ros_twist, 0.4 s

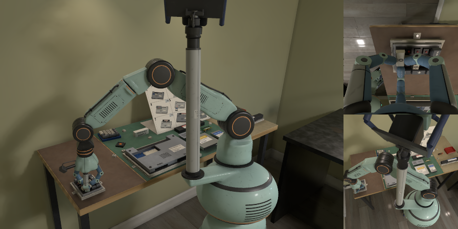R 53 593 888, 1 0 -100, 98 -20 1, 16, tips 0 -19 133, 14 9 133, -11 7 132. Base. Camera -958 622 1617, 86 -32 -39, -33 -94 3

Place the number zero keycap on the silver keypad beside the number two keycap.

twist: {linear: {x: 0.000, y: 0.000, z: -0.005}, angular: {x: 0.00, y: 0.00, z: 0.00}}
gripper: {position: 0.002}
thumb: {thumb_x: 0.000, thumb_y: -0.005, thumb_z: 0.005}
index: {index_x: 0.003, index_y: 0.007, index_z: 0.005}
middle: {middle_x: 0.000, middle_y: 0.000, middle_z: 0.000}
cmd_vel: {linear: {x: 0.000, y: 0.000}, angular: {z: 0.000}}
